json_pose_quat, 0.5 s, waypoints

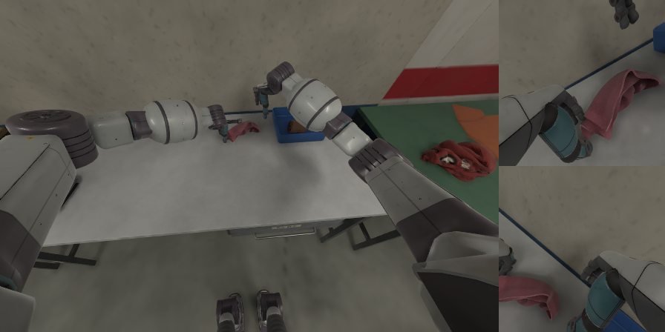R 903 -148 950, 4 1 -100, 99 16 4, 90, tips 21 3 153, 30 113 154, 6 113 154. L 846 67 828, 2 -1 -100, -99 -12 -2, 46, tips 21 -25 153, 30 -91 155, 6 -92 154. Base. Head -6 54. Camera 157 -7 1486, 58 -6 -81, -10 -100 0
{"right": {"position": [0.903, -0.148, 0.950], "rotation": [0.013, 0.647, 0.762, 0.016], "gripper": 0.090, "thumb": [0.021, 0.003, 0.153], "index": [0.030, 0.113, 0.154], "middle": [0.006, 0.113, 0.154]}, "left": {"position": [0.846, 0.067, 0.828], "rotation": [0.005, -0.748, 0.663, -0.011], "gripper": 0.046, "thumb": [0.021, -0.025, 0.153], "index": [0.030, -0.091, 0.155], "middle": [0.006, -0.092, 0.154]}, "base": [0.000, 0.000, 0.000], "head": [-0.100, 0.951]}

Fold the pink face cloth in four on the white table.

{"right": {"gripper": 0.089, "middle": [0.006, 0.114, 0.154]}, "left": {"position": [0.846, 0.066, 0.818], "rotation": [0.005, -0.750, 0.662, -0.010], "thumb": [0.022, -0.025, 0.153], "index": [0.030, -0.091, 0.154]}, "head": [-0.097, 0.949]}
